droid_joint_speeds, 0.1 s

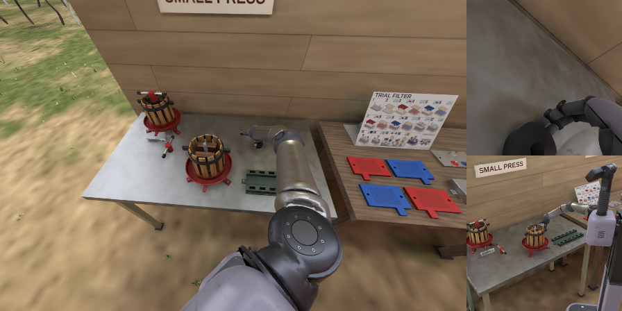R joints 78 55 50 45 -105 -39 91, 495 -572 14, 0 0 -100, 26 -96 0, 57, tips 13 4 104, 20 74 105, 6 74 105, -8 34 55. Torso joints 844. Base. Head -40 52. Camera 108 -51 710, 47 -39 -79, -64 -77 0

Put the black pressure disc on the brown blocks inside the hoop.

[0.00, 0.00, 0.00, 0.00, 0.00, 0.00, 0.00, 0.41, 0.000, 0.012, 0.000, 0.000, 0.000, 0.000, 0.000, -0.013, 0.000, 0.000, 0.000, 0.000, 0.000, 0.000, 0.000, 0.00, 0.00, 0.00]
